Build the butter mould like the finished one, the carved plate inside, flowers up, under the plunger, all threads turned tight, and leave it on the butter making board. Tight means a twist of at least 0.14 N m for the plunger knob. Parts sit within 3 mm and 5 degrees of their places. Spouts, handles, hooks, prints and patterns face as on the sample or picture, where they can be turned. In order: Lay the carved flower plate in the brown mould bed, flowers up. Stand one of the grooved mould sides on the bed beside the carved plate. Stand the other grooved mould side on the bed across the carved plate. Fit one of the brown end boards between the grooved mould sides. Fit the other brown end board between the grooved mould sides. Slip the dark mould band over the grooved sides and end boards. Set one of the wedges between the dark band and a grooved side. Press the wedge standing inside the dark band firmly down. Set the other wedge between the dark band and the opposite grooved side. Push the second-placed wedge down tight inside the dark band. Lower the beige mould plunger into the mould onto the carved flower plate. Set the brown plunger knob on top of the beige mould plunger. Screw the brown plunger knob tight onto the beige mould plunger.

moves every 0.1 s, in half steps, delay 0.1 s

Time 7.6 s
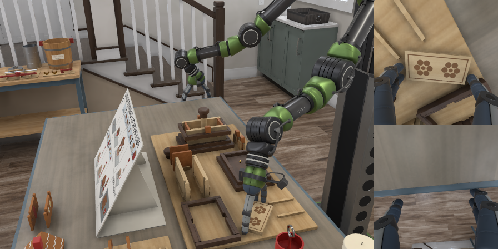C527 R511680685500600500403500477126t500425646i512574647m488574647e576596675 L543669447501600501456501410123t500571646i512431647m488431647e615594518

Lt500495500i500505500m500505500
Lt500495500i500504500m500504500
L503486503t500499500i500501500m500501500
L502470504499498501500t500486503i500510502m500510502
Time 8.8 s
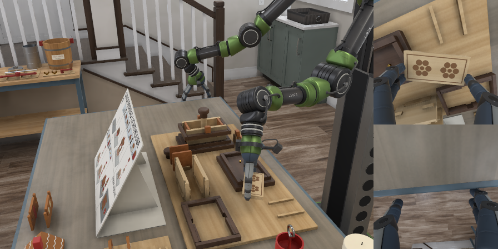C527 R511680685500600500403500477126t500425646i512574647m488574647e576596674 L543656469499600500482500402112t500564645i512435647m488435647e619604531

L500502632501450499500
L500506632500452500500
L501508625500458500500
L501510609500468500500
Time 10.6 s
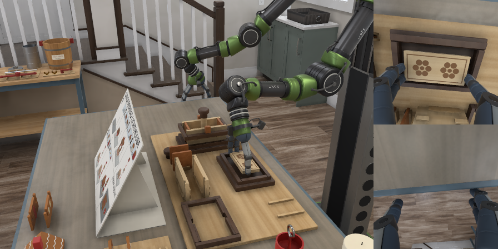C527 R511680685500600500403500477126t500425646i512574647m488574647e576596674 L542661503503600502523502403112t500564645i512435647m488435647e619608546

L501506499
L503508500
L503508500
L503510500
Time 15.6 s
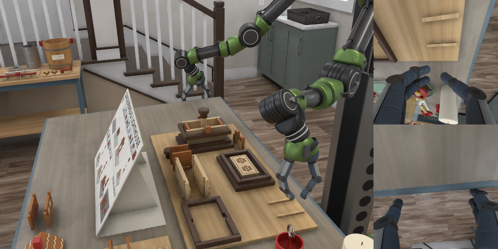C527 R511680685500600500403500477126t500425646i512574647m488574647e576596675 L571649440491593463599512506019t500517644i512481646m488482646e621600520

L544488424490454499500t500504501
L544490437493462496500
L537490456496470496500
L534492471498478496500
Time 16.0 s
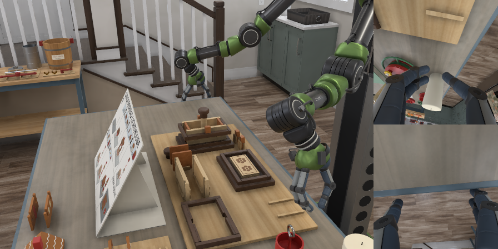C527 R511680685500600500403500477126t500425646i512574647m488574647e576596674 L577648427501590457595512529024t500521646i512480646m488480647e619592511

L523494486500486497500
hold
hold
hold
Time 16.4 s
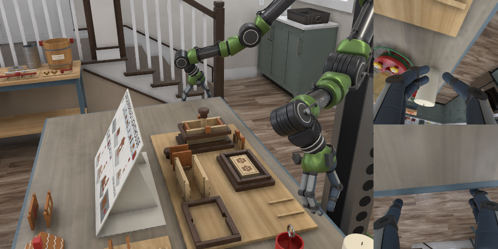C527 R511680685500600500403500477126t500425646i512574647m488574647e576596674 L581647424506590457592511537025t500522645i512480646m488480647e618589507

hold
B502497498
B507489492
B515478485
B522467478
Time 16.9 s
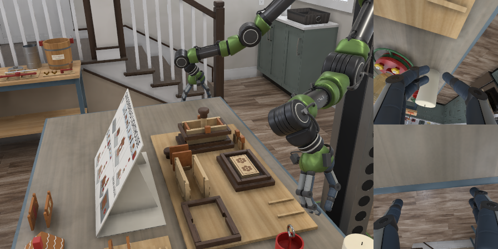C527 R511680687500600501402500478126t500425646i512574647m488574647e575596677 L578647426506590458593511536025t500522645i512480646m488480647e615588509

B527457472
B531451467
B532449465
B532450466
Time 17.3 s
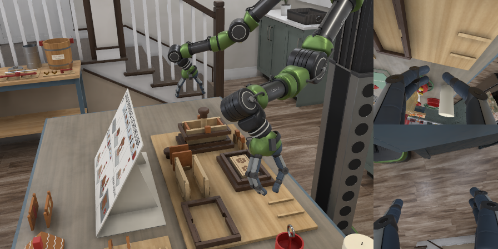C527 R502681716500600500401500486126t500425646i512574647m488574647e564595700 L547647450502590457595511528025t500522645i512480646m488480647e592588529

B529453468
L512498493502500501500 B525460473
B519470479
L508500495 B513480486
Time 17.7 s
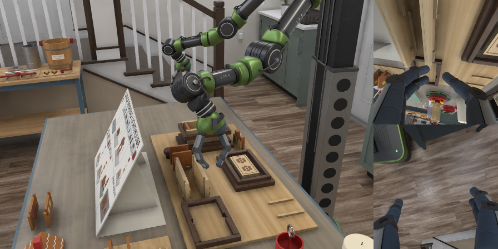C527 R495681750500600500400500496126t500425646i512574647m488574647e557597727 L514647481498590457598511519025t500522645i512480646m488480647e567589555

B506491493
hold
hold
hold
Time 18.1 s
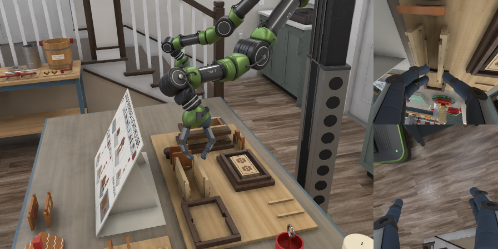C527 R494681759500600500400500499126t500425646i512574647m488574647e555597734 L506647490497590457598511516025t500522645i512480646m488480647e560589562

hold
hold
hold
hold
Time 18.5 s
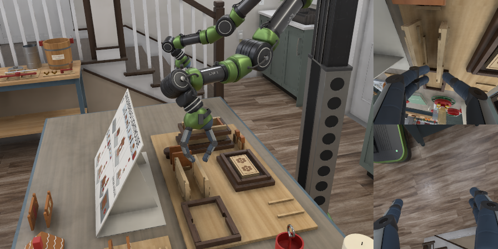C527 R494680758500600500400500499126t500425646i512574647m488574647e555596734 L507647488497590457598511516025t500522645i512480646m488480647e560588562

L504498500
hold
hold
hold
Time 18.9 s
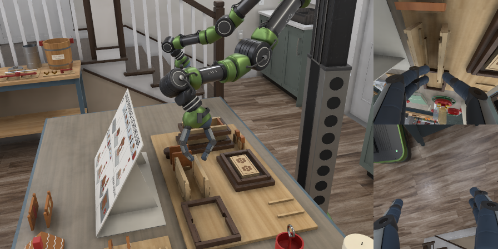C527 R494680758500600500400500499126t500425646i512574647m488574647e555596734 L506647489497590457598511516025t500522645i512480646m488480647e560588562

hold
hold
E507499
E528494
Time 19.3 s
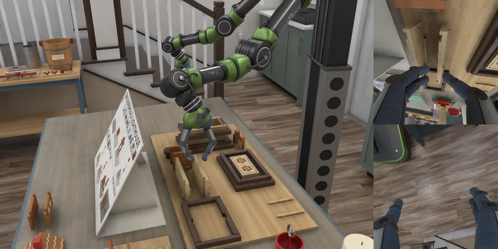C527 R494680758500600500400500499126t500425646i512574647m488574647e555596734 L506647489497590457598511516025t500522645i512480646m488480647e560588562

E555488
E573484
E569485
E546490
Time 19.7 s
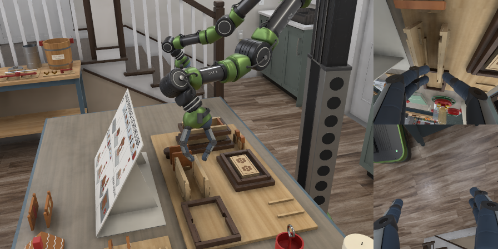C527 R494680758500600500400500499126t500425646i512574647m488574647e555596734 L506647489497590457598511516025t500522645i512480646m488480647e560588562

hold
hold
hold
hold
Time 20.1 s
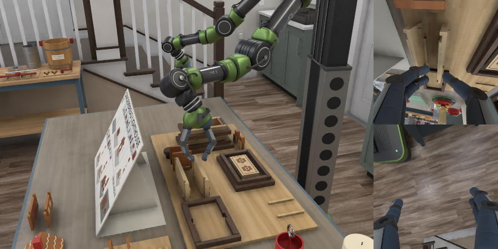C527 R494680758500600500400500499126t500425646i512574647m488574647e555596734 L506647489497590457598511516025t500522645i512480646m488480647e560588562

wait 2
L498494494501502504500
L494492487506504508500
L496494483516504510500
L501498483525502510500
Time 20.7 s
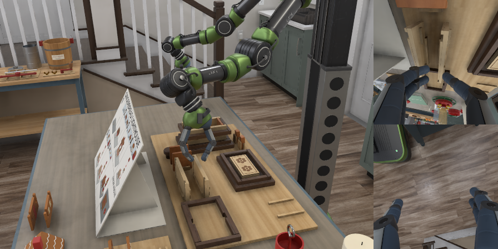C527 R494680758500600500400500499126t500425646i512574647m488574647e555596734 L506647488495591458598512516025t500522645i512480646m488480647e560588561

L509504489529500507500
L512508498527498504500
L516508507520496499500
L517506514515494495500
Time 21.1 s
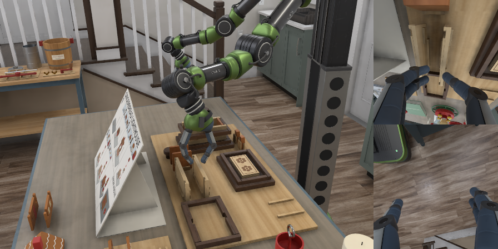C527 R494680758500600500400500499126t500425646i512574647m488574647e555596734 L506648486491595471598514517025t500522645i512480646m488480647e559582555

L514502514
hold
hold
hold
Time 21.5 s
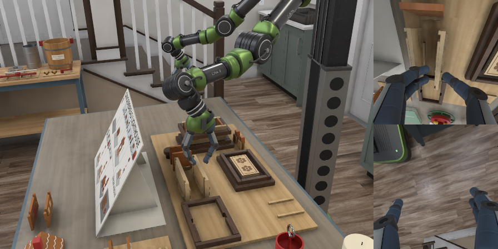C527 R494680758500600500400500499126t500425646i512574647m488574647e555596734 L507649488494597477597511520025t500522645i512480646m488480647e559580554

hold
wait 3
L504496505
hold
hold
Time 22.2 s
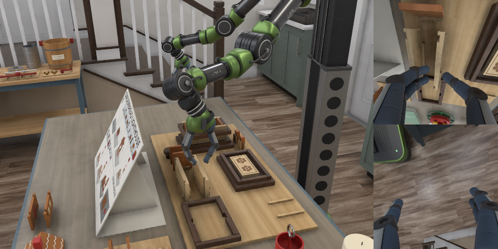C527 R494680758500600500400500499126t500425646i512574647m488574647e555596734 L508649488494597477597511520025t500522645i512480646m488480647e559580554

hold
L504498502
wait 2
L499500498498502501500
L497504497497502503500
L500516500498500501500
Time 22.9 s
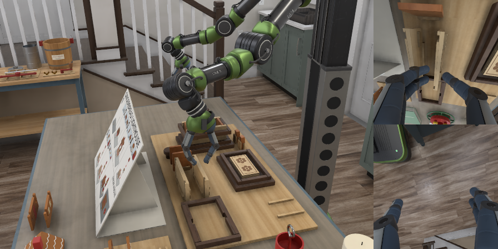C527 R494680758500600500400500499126t500425646i512574647m488574647e555596734 L508649488494597477597511520025t500522645i512480646m488480647e559580554

L507528505
L509536508502498499500
L508538506
L507526505
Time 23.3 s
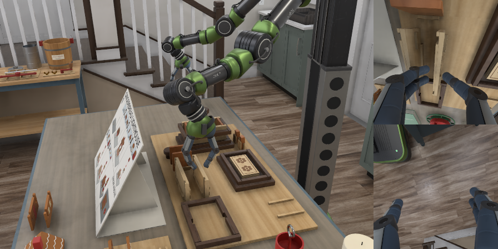C527 R494680758500600500400500499126t500425646i512574647m488574647e555596734 L508654488494597477597511520025t500522645i512480646m488480647e559579553

hold
hold
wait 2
L504498502t500496500i500504500m500505500
L504500502t500495500
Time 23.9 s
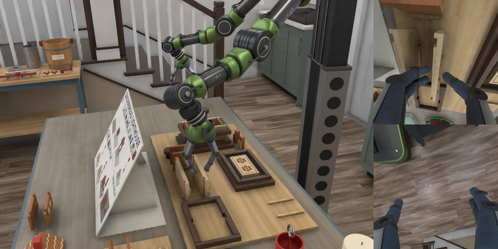C527 R494680758500600500400500499126t500425646i512574647m488574647e555596734 L508657488494597477597511521025t500522645i512480646m488480647e558577552

Lt500495500i500505500m500506500
L503500503t500495500i500505500m500506500
L503500503t500495500i500505500m500506500
L503498503t500495500i500505500m500506500
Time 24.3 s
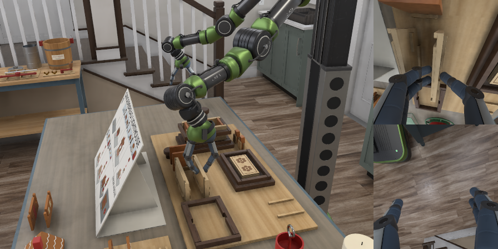C527 R494680758500600500400500499126t500425646i512574647m488574647e555596734 L508657488494597477597511521013t500516646i512485647m488486647e557576552

L503486503t500500499i500505500m500501499
L501470502500502503500t500494498i500504499m500506498
L495452494497504505500t500482491i500512494m500514493
L490436485492508509500t500472484i500519490m500522489
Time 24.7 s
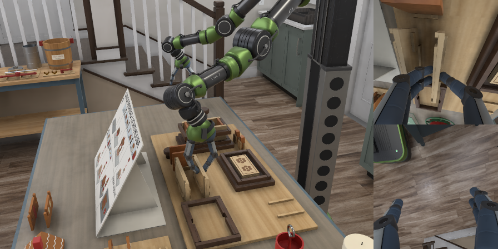C527 R494680758500600500400500499126t500425646i512574647m488574647e555596734 L508656488494597477597511520009t500515646i512488647m488488647e557577552

L484414475483514517500t500470482i500522488m500525487
L480398464475514524500t500472483
L483400459472494532500t500473484
L486416456473466539500
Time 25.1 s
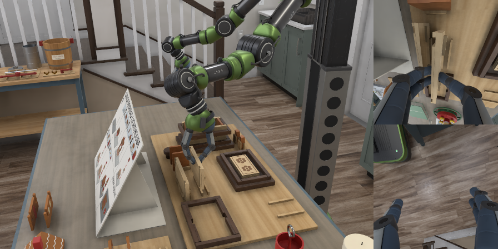C527 R494680758500600500400500499126t500425646i512574647m488574647e555596734 L505644484485594471597520514005t500511644i512489646m488489647e561584555

L490442461481440542500
L490462467489422546500
L495478475501412547500
L500488484508408546500
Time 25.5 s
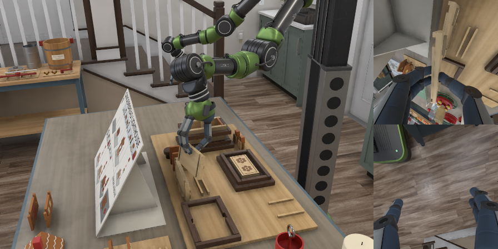C527 R494680758500600500400500499126t500425646i512574647m488574647e555596734 L502633477475585454584542533005t500511644i512489646m488489647e564587555

L507494496516406544500
L514496507524406540500
L521498516528404536500
L527500522534404531500
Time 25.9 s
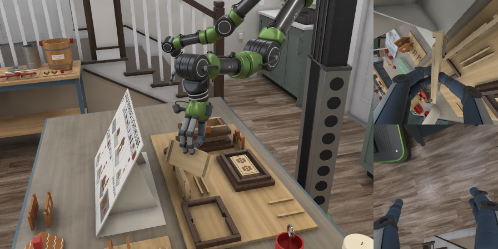C527 R494680758500600500400500499126t500425646i512574647m488574647e555596734 L502632475480583448545555570005t500511644i512489646m488489647e566586553

L532504531538404526500
L538504539541406520500
L546504545543406516500
L554502551546406511500
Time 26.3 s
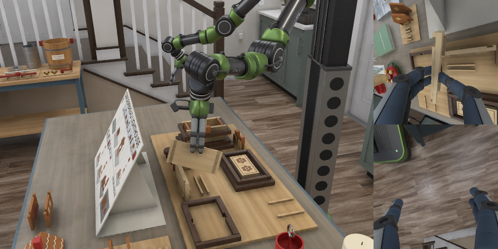C527 R494680758500600500400500499126t500425646i512574647m488574647e555596734 L506633479492590457494543590005t500511644i512489646m488489647e570588551

L564502556548406507500
L572502560548408501500
L577504560543412495500
L579508559539416490500
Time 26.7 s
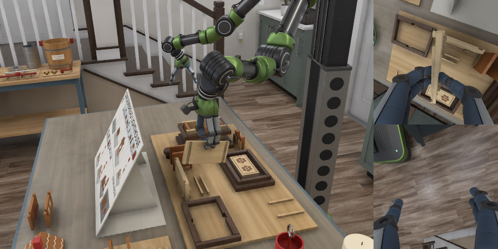C527 R494680758500600500400500499126t500425646i512574647m488574647e555596734 L516634487504598480447519582005t500511644i512489646m488489647e576592551

L579514556536416487500
L577520550531410487500
L568528542527404488500
L554534536521400490500t500474485i500523488m500525487
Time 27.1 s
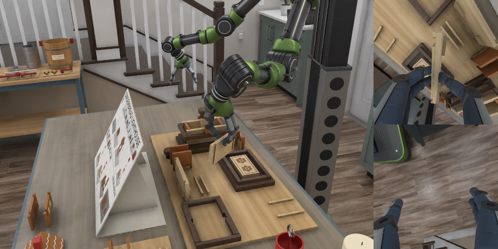C527 R494680758500600500400500499126t500425646i512574647m488574647e555596734 L528637496513599504415509552005t500511644i512489646m488489647e583599554

L538540526513402494500
L526542518507410496500
L515540511503430497500
L509534508502450499500
